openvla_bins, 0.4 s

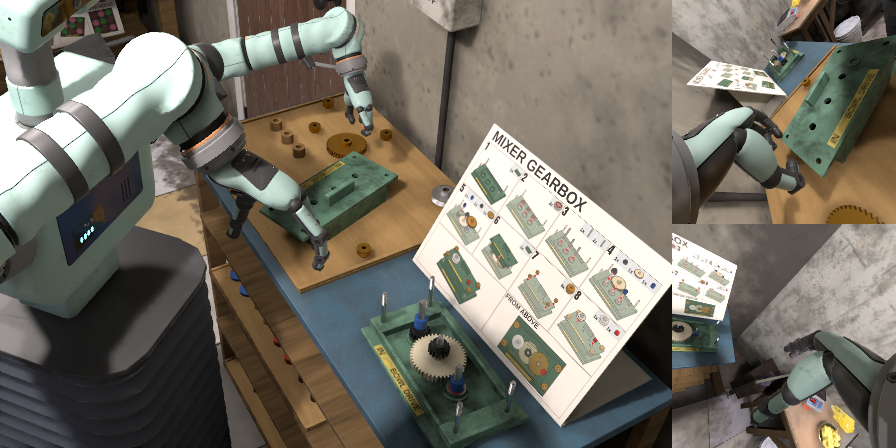R -62 19 797, 0 76 65, 93 24 -28, 81, tips 13 -10 103, 18 89 104, 3 90 105. L 46 -192 1572, 1 76 65, -46 -57 68, 22, tips 13 -15 90, 14 -64 91, 5 -37 63. Base. Camera 1848, 0 -76 -65

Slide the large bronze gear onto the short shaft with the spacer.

128 128 128 128 128 128 255 128 128 128 128 128 128 128 128 128 113 102 192 128 128 128 70 128 128 128 128 128 128 128 128 128 128 128 128
